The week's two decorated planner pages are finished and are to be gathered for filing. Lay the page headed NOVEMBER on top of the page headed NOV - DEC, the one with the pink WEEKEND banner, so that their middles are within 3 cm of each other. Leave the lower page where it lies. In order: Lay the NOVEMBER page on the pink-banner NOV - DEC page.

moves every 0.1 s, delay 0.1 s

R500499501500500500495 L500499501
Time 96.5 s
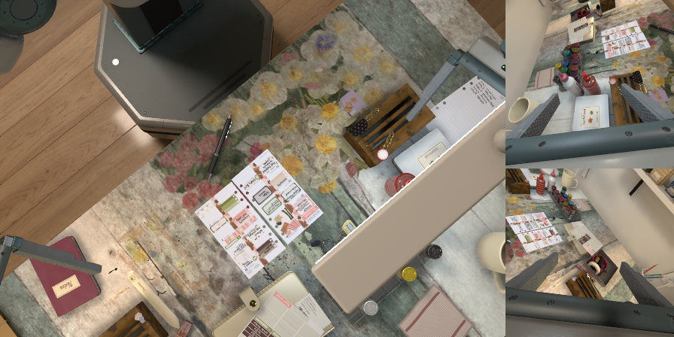C584 R439673215573561469491463407128e344699256 L579705282457565437432522570128e597709393

R506501502501502500500
R516504503503505500493
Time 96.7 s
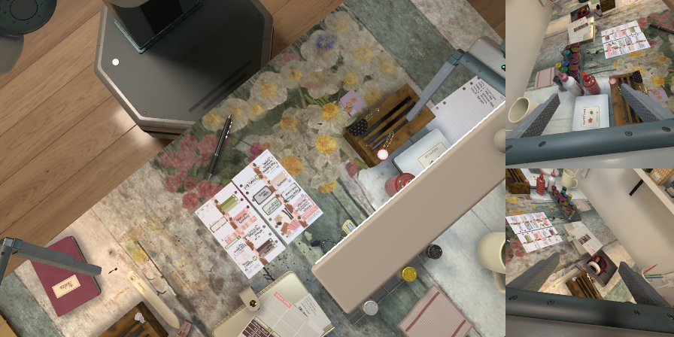C584 R439673215573561469491464407123e344699256 L579705282457565437431522570128e597709393

R530508506505509500500
R542512509506513500491
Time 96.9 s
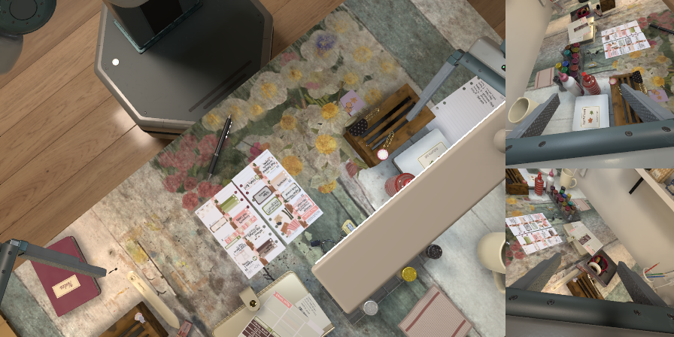C584 R443674215571562467487466407116e343696255 L579705282457565437432522570128e597709393

R549516513507514499500e512474483
R551518516507514499500e531491475
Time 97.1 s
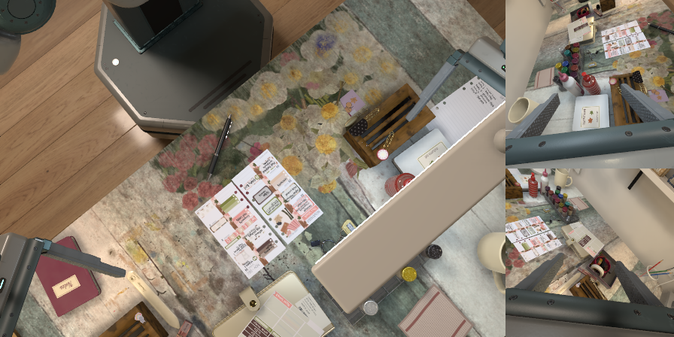C584 R451677216568564464480469407107e344691253 L579705282457565437432522570128e597709393

R553519519508514499491e553509467
R556520522508514499500e571519463
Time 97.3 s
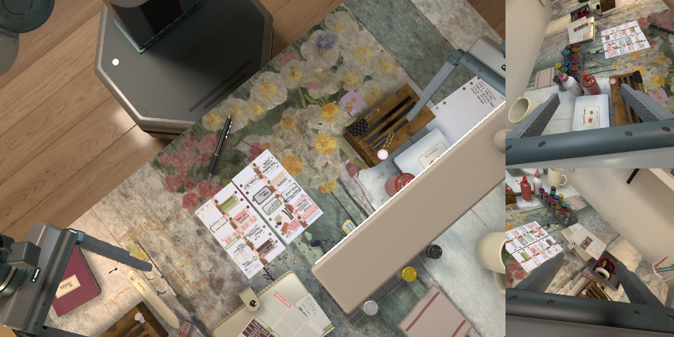C584 R457679218566565462474472407098e346690251 L579705282457565437432522570128e597709393

R558521526507514499491e581521465
R558523530506513499500e582518470
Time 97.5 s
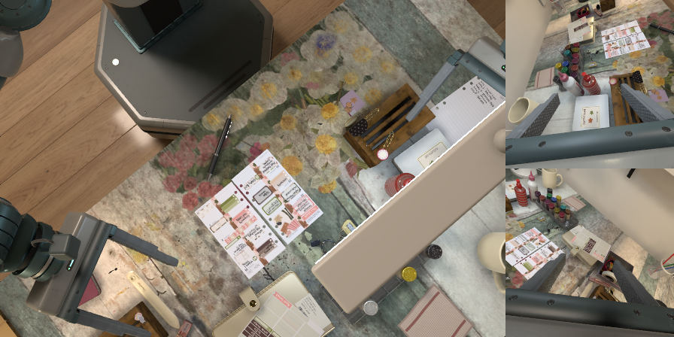C584 R468684222563567460465478409089e363695242 L579706281457565437432522570128e597709393

R557524533506513499491e572505474
R554526536507513500500e564493477
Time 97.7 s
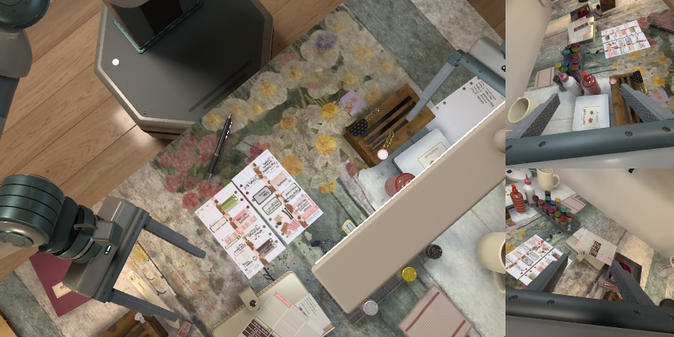C584 R477688227560568457458481411080e375697238 L579706282457565437432522570128e597709393

R551528538507513500491e560483480
R548530541507512500500e558481483
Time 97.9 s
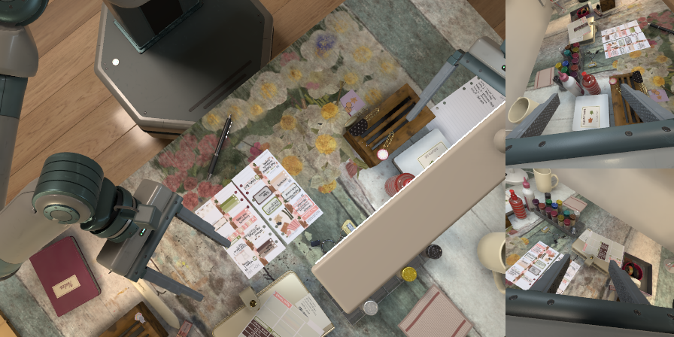C584 R486692233557569456451485414071e385694234 L580705282457565437432522570128e597709393

R545533543507512499491e559481487
R542535545507512499500e561481490
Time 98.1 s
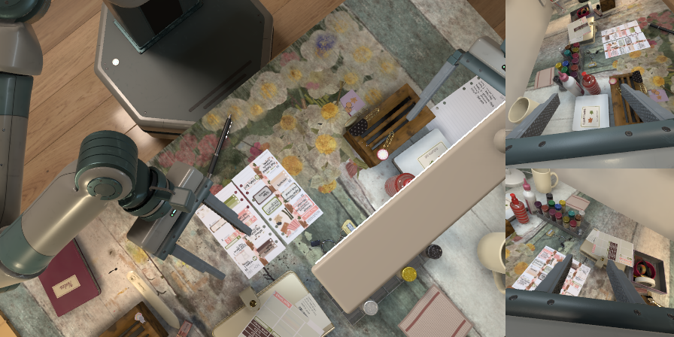C584 R494698239554571454446488417062e395691232 L580705282457565437431522570128e597709393

R538537546507513499500e564481493
R533540547507513500500e564481496
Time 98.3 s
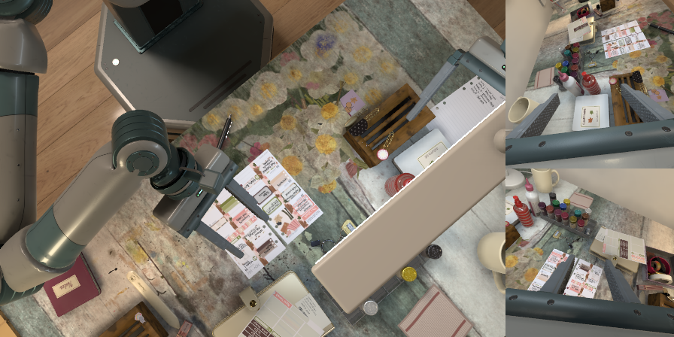C584 R500703246551572453440491421062e405688230 L580705282457565437431522570128e597709393

R528543545507513500500e562482500
R520544540507513500500e553486502
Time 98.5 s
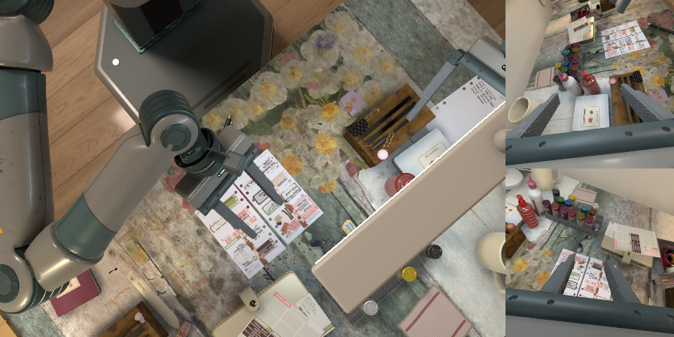C584 R505710254547574453434494425062e415685230 L580705282457565437432522570128e597709393

R513542533507512500500e540490502 L499499501
R505536523506510500500e526491502
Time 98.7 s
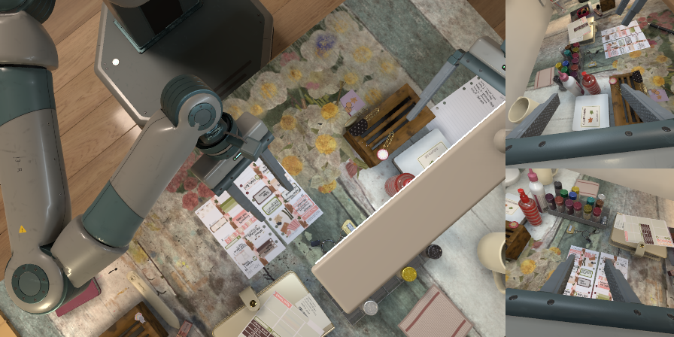C584 R508718260544576452429497430062e423683231 L580706282457565437432522570128e597709393

R500527514505507500500e513492501
R497517507e503496500
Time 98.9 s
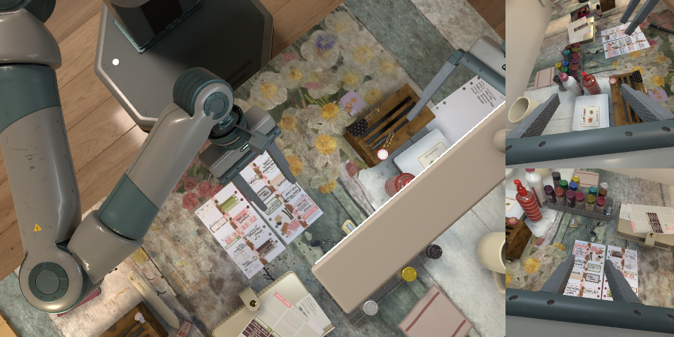C584 R509722262542577452426499433062e426682231 L580705282457565437432522570128e597709393

Re499499500
hold
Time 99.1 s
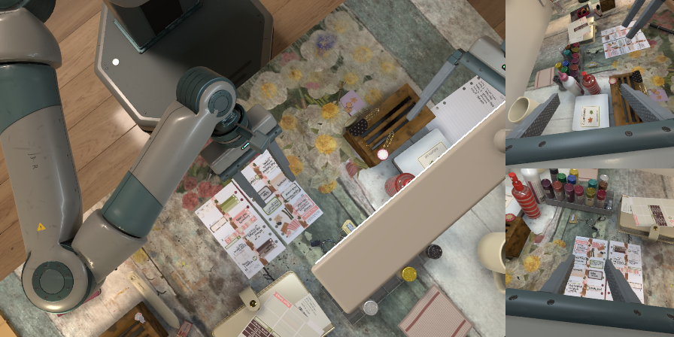C584 R508725263541578452424500434062e427681231 L580705282457565437432522570128e597709393

hold
R499499501
hold
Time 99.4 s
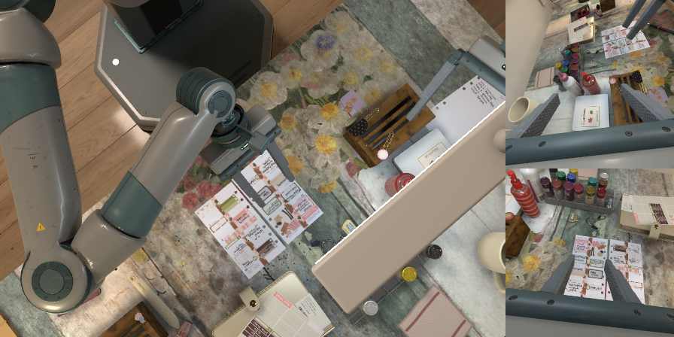C584 R508725263541578453425500434062e427681231 L580706282457565437431522570128e597709393

hold
hold
R499498501
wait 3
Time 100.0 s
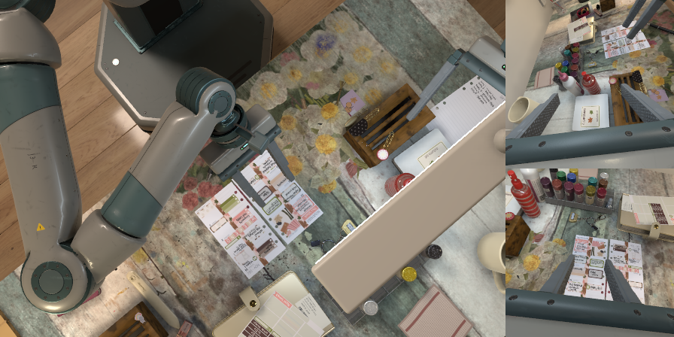C584 R508725263541578453425500434062e427681231 L580706282457565437431522570128e597709393

R502504496e499493500
R506510492499501499500e498489498
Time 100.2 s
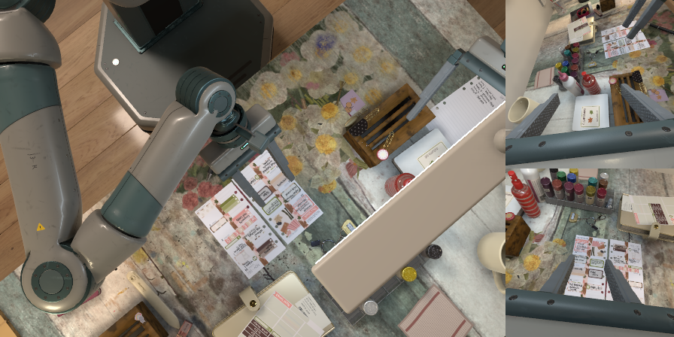C584 R508725263541578453425500434062e427681231 L580706282457565437432522570128e597709393

R509518488e495496498
R510525487e495506500
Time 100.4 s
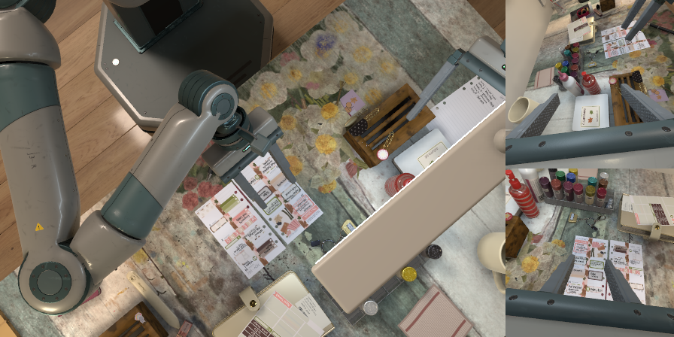C584 R510728261541577452424500435062e427679230 L580706282457565437432522570128e597709393

R508525490
R505523494
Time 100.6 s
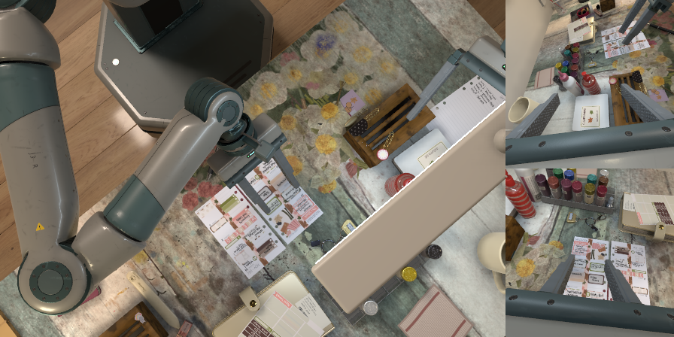C584 R512732259541577452424500435062e426681231 L580705282457565437432522570128e597709393

R502518498
R500515499
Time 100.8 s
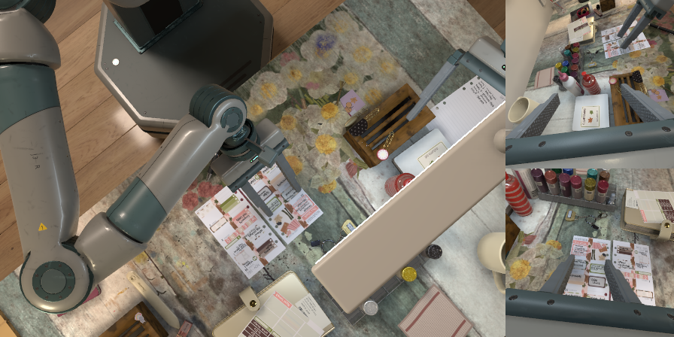C584 R512735258541577452424500435062e425683231 L580706282457565437432522570128e597709393

R500510500
R501507502
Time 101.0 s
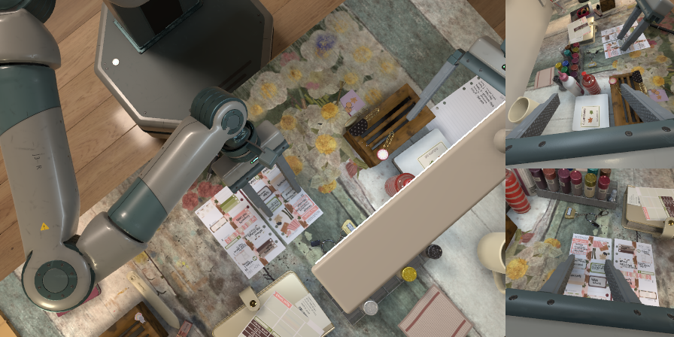C584 R512737258541577452424500435062e425684231 L580705282457565437432522570128e597709393

R505503506
R509503509501500500497
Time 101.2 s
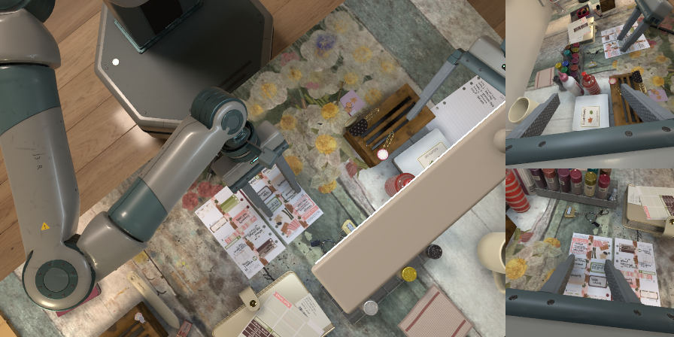C584 R513737259541577451424500435062e426685231 L579705282457565437432522570128e597709393

R509503509501500500496
hold
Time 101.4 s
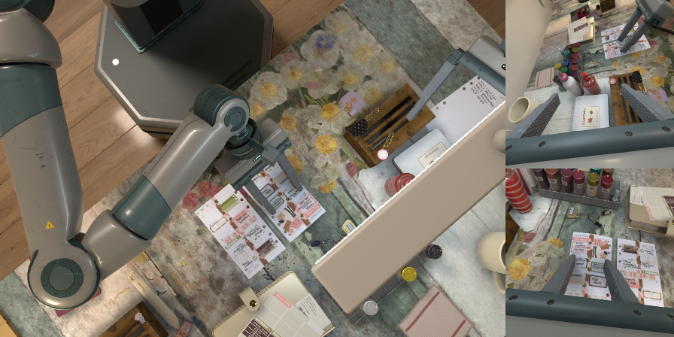C584 R514737260541577451424500435058e428685232 L580705282457565437431522570128e597709393

hold
hold
